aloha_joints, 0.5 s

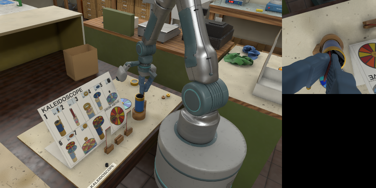R joints 16 24 130 2 25 6, 418 -104 194, 0 1 -100, 39 92 1, 1. Torso joints 265. Camera -224 640 849, 54 -62 -57, -73 -68 5
[0.271, 0.423, 2.277, 0.031, 0.440, 0.106, 0.02, 0.265]

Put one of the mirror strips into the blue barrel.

[0.271, 0.470, 2.279, 0.037, 0.393, 0.100, 0.18, 0.265]
